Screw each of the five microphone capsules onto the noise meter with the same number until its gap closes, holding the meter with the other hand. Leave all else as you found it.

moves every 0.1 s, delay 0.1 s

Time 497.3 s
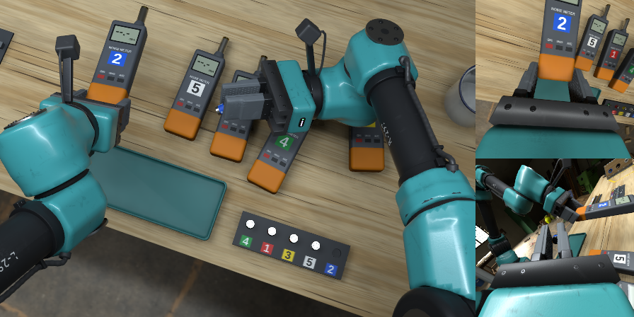C578 R493679306403480484477539589012 L450696308512585551598498479054

L502512512503482500500
L502519512505482500500
L501524511506482500500
L501528510505485500500
L501532507504490500500
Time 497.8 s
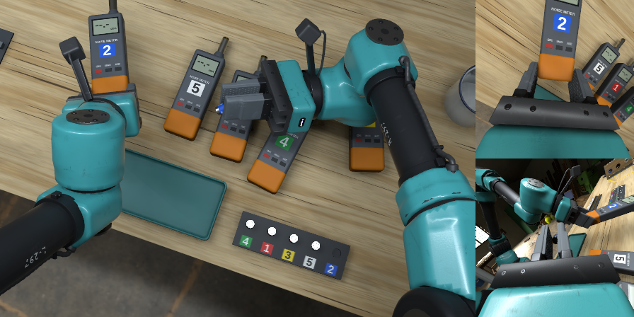C578 R493679306403480484477539589012 L451705315491581558599500515054

L500533504503494500500
L500531501
L500526500
L500517500
L500512500
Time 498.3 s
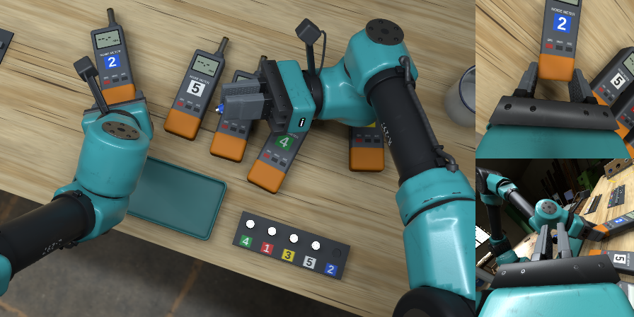C578 R493679306403480484477539589012 L451721316486579559597500523054

L500509500
L500509499
hold
hold
hold
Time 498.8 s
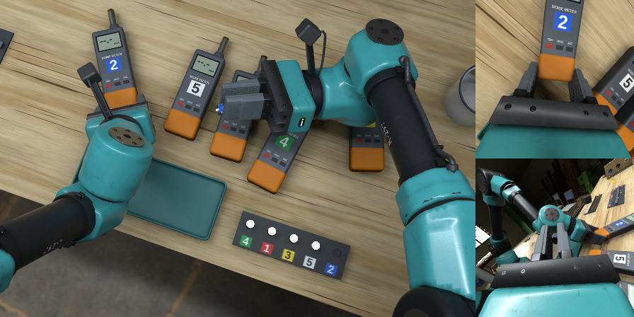C578 R493679306403480484477539589012 L451724316486578561597500523054

L500502500498500500512
hold
hold
hold
L499499506498500499500
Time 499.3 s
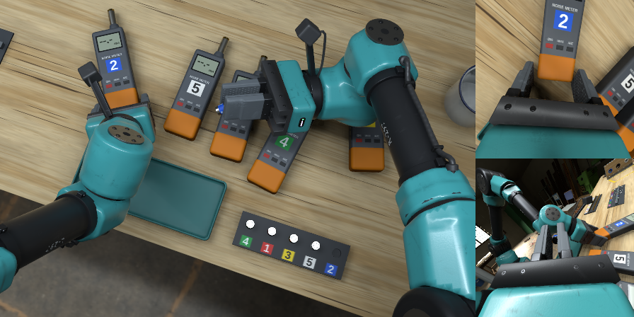C578 R493679306403480484477539589012 L451725316486579559597500523066

L496499517495500499500
L494498525492500499500
L494498527492500498500
L496499522494500498500
L497500515
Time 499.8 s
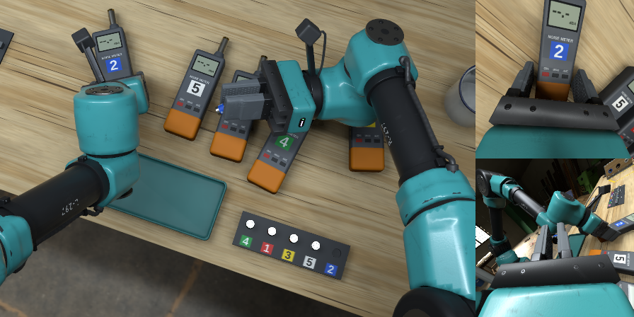C578 R493679306403480484477539589012 L448725327489586550597500523066

L499501509
hold
hold
L499499500500500500460
L499500500500500500460
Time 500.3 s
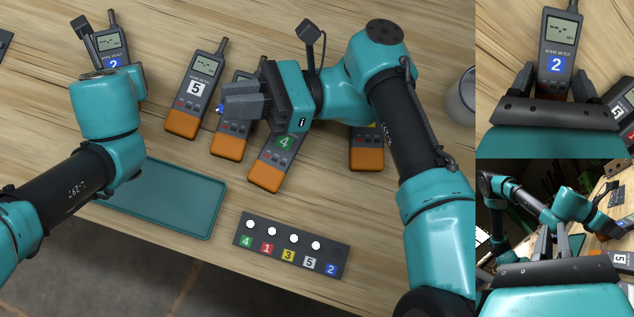C578 R493679306403480484477539589012 L448725330489587549597500523065

L500500500500500500460
L500500500500500500490
L500500500500500500490
L500500500500500500490
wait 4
L500487500
L500473500500501500500
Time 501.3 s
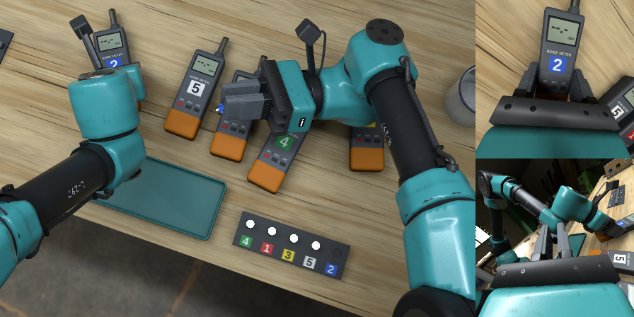C578 R493679306403480484477539589012 L448725330489587549597500523054

L501463498500503500500
L502465495499505500500
L503472491499510499500
L504484488498515498500
L504491485498518498500
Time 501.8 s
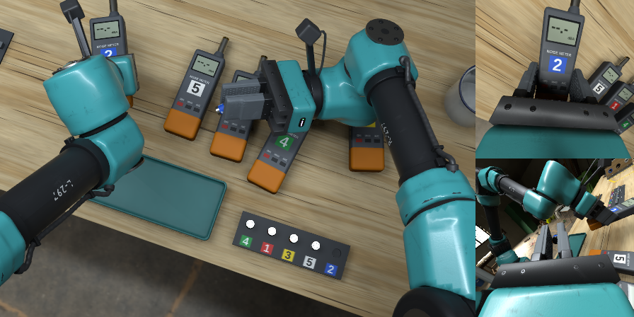C578 R493679306403480484477539589012 L449708327496587548599499511054

L505492484499519498500
L505492484500519498500
L505493485500518498500
L505493485501518498500
L505493484501519498500
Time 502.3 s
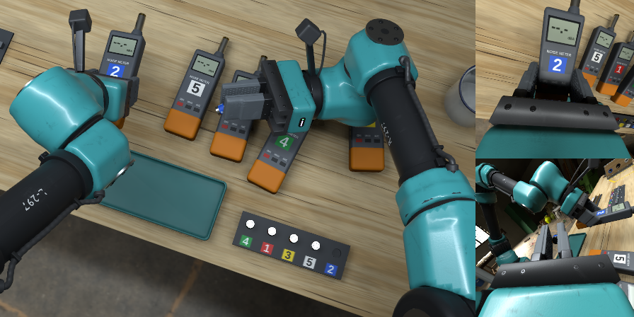C578 R493679306403480484477539589012 L451704319516588545597495476054

L504492484502519498500
L505492484502519497500
L505493484503519497500
L505492484503519497500
L505492484504518497500
